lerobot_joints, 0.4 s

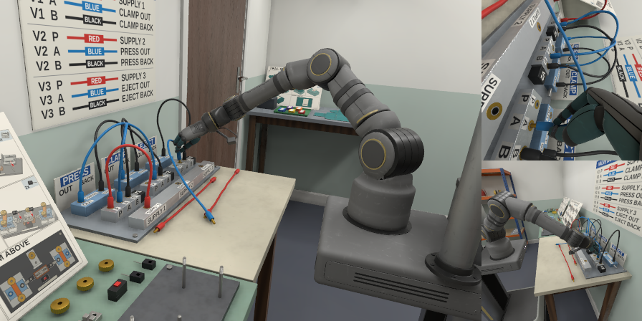R joints 45 48 25 80 56 34 -147, 640 -170 77, 59 -21 -78, 49 86 14, 0, tips 13 30 104, 14 46 106, 5 37 56. Torso joints 483. Base. Camera 173 791 402, 25 -92 -31, -96 -29 7
{"j1.pos": 45.4, "j2.pos": 47.8, "j3.pos": 25.4, "j4.pos": 79.5, "j5.pos": 55.9, "j6.pos": 33.7, "j7.pos": -146.8, "grip.pos": 0, "thumb_x.pos": 13.0, "thumb_y.pos": 30.3, "thumb_z.pos": 104.3, "index_x.pos": 13.5, "index_y.pos": 46.2, "index_z.pos": 105.9, "middle_x.pos": 5.3, "middle_y.pos": 37.4, "middle_z.pos": 56.2, "t1.pos": 483.2, "forward.pos": 0.0, "left.pos": 0.0, "turn_left.pos": 0.0}

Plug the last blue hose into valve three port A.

{"j1.pos": 46.2, "j2.pos": 48.4, "j3.pos": 26.1, "j4.pos": 79.8, "j5.pos": 56.6, "j6.pos": 33.6, "j7.pos": -148.1, "grip.pos": 0, "thumb_x.pos": 13.1, "thumb_y.pos": 37.7, "thumb_z.pos": 101.9, "index_x.pos": 14.9, "index_y.pos": 38.0, "index_z.pos": 103.1, "middle_x.pos": 5.3, "middle_y.pos": 36.9, "middle_z.pos": 56.5, "t1.pos": 483.0, "forward.pos": 0.0, "left.pos": 0.0, "turn_left.pos": 0.0}
